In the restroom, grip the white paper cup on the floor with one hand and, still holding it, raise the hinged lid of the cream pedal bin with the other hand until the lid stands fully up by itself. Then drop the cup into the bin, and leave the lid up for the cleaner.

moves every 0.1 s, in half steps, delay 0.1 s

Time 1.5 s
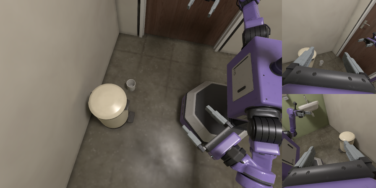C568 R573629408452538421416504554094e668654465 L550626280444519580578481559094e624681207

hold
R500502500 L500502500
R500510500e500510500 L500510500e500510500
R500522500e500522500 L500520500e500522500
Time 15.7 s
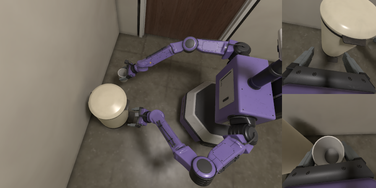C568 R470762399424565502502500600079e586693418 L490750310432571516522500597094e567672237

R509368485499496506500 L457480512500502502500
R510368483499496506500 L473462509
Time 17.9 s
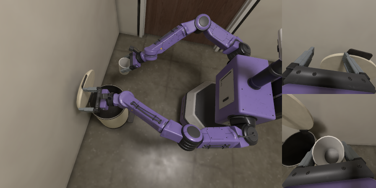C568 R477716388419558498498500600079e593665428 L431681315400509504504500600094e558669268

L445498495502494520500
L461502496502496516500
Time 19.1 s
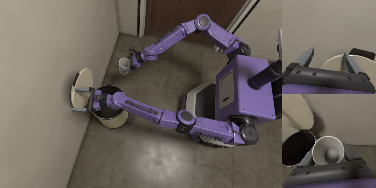C568 R477717388419558498498500600079e593665428 L423681315400498501501500600094e557680285

L535508491
L529506491
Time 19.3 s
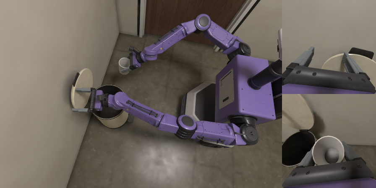C568 R477717388419558498498500600079e593665428 L426682314400498501501500600094e556677277

hold
hold
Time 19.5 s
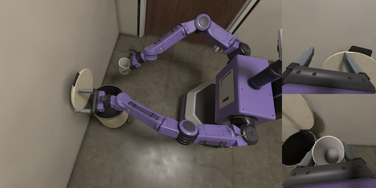C568 R477717388419558498498500600079e593665428 L428682313400498501501500600094e557675274

hold
hold
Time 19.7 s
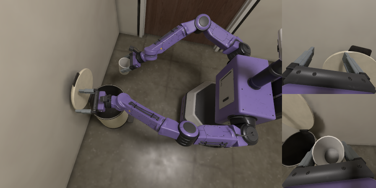C568 R477717388419558498498500600079e593665428 L428682313400498501501500600094e557675273

hold
R497500484498498502500 L515500487500500498500
R491500465498494504500 L532502475499500494500
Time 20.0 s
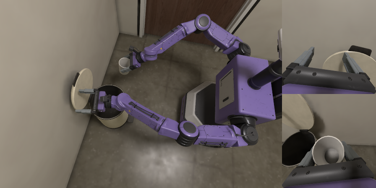C568 R477717388419558498498500600079e593665428 L428682313400498501501500600094e557675273

R482502437499490508500 L546504459498500482500
R476502418499486512500 L554508455499500468500e526436417
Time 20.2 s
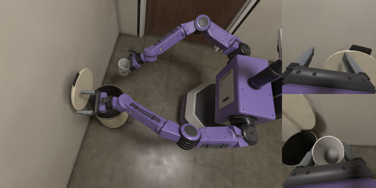C568 R475717384418557496495500600079e592666426 L432682310400501501501500600094e558671266

R472502400498484516500 L560510452498502458500
R469502388498482516500 L562514450499502452500
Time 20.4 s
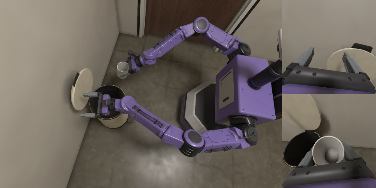C568 R473717377416554492491500600079e589668422 L436683306401511501501500600094e560666260

R467502383496482518500 L564516450499504448500
R467506381496480518500 L564516450499504446500
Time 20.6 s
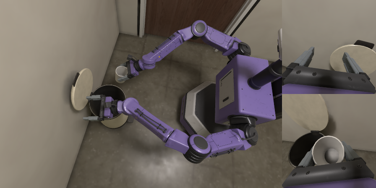C568 R471717370415551489487501599079e588669420 L440684303402520501501500600094e561663257

R469508380496480518500 L566516450497504446500
R469510380496480518500 L566516450497504446500
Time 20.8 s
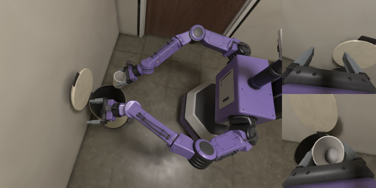C568 R468718358413546483481501598079e585674412 L446685298407537502502501600094e566658250

R469520382498482516500 L567516447499504446500
R472532390497486514500 L565516448499504446500
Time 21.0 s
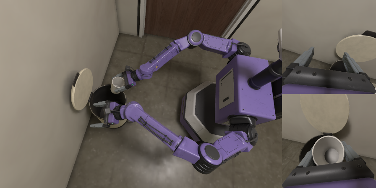C568 R466719351412542479477501597079e584676408 L450686295412547502503501600094e567656248

R478552414499490510500 L563516448499504448500
R484568441 L560514450499504452500
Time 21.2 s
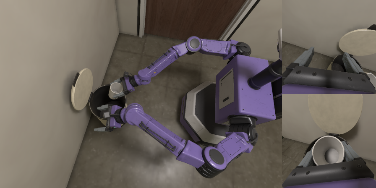C568 R463721343411539475473500596079e582680401 L455688291419559503504501600094e569655245

R491570469 L550512457500504460500
R497560484 L541508468499502468500
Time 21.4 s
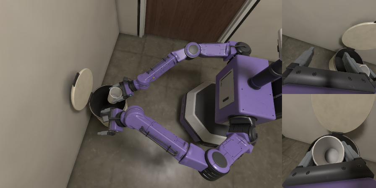C568 R462727338411538474472500596079e581686395 L459689287427568503505501600094e571654242

R499538494 L526506479500502478500
R500520498
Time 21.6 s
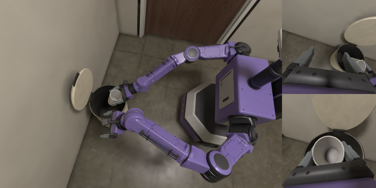C568 R462732337411538474471500596079e582691391 L463690284434575504506500600094e572653241

hold
hold
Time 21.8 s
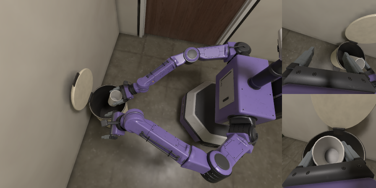C568 R462733337411538474471500596079e582692391 L463690283436577504506500600094e572653241

hold
hold
R500500500500500500515
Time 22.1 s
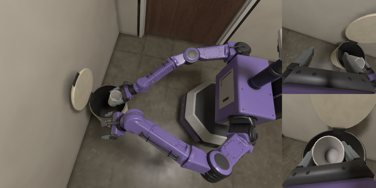C568 R462733337411538474471500596079e582692390 L463690283436577504506500600094e572653241

hold
hold
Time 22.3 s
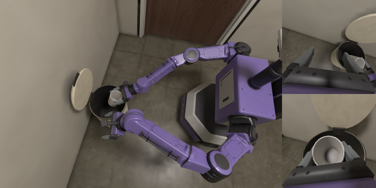C568 R462733337411538474471500596092e582692390 L463690283436577504506500600094e572653241

hold
R504490502
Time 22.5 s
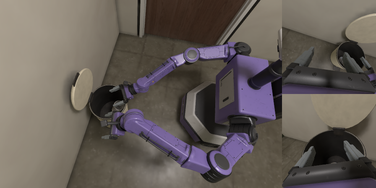C568 R462733337411538474471500596094e582692390 L463690283436577504506500600094e572653241

R513472505
R527446511500502498500
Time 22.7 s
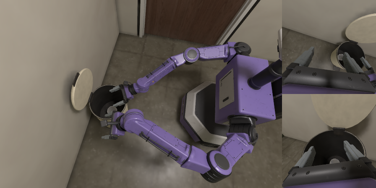C568 R462732337411538474471500596094e582691392 L463690283436577504506500600094e572653241

R548424518501502492500
R571412523504502484500
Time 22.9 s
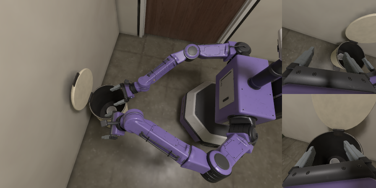C568 R464728338411538474472500596094e581689394 L463690283436577504506500600094e572653241

R591410530510500473500
R608420534511500465500
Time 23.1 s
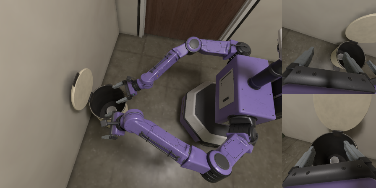C568 R469721339413542475472500596094e582681401 L463690283436577504506500600094e572653241

R620430535512498459500
R626442536512498457500
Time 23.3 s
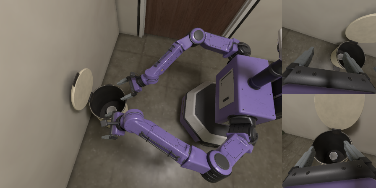C568 R478714342417550476473500596094e584671408 L463690283436577504506500600094e572653241

R626450536512498459500
R616460533513500463500
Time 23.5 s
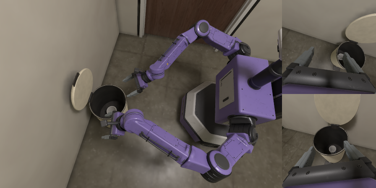C568 R487710345423559478472500596094e588662413 L463690283436577504506500600094e572653241

R595470527509500469500
R568482518508500477500
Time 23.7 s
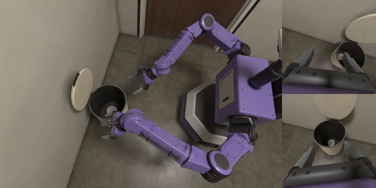C568 R497706347429567479472500596094e592656417 L463690283436577504506500600094e572653241

R539492510
hold
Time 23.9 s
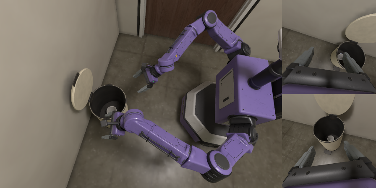C568 R502705349433571481472500596094e595653420 L463690283436577504506500600094e572653241

hold
R502500500500500498500
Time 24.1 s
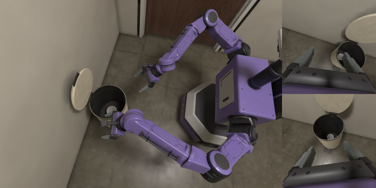C568 R503705349434573481472500596094e595652420 L463690283436577504506500600094e572653241

hold
hold
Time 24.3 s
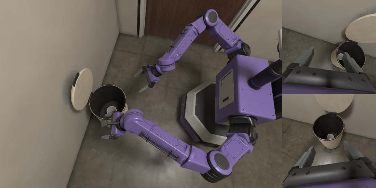C568 R503705349434573481472500596094e595652420 L463690283436577504506500600094e572653241

hold
hold
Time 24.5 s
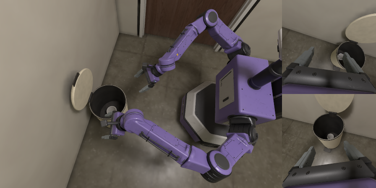C568 R503705349434573481472500596094e595652420 L463690283436577504506500600094e572653241

hold
hold
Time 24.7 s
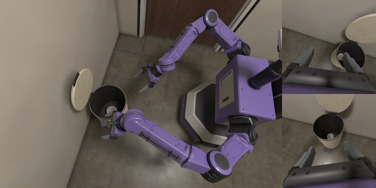C568 R503705349434573481472500596094e595652420 L463690283436577504506500600094e572653241

hold
hold
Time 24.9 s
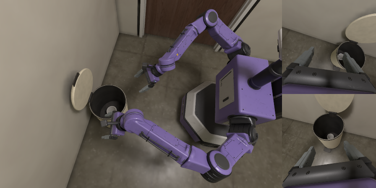C568 R503705349434573481472500596094e595652420 L463690283436577504506500600094e572653241

done
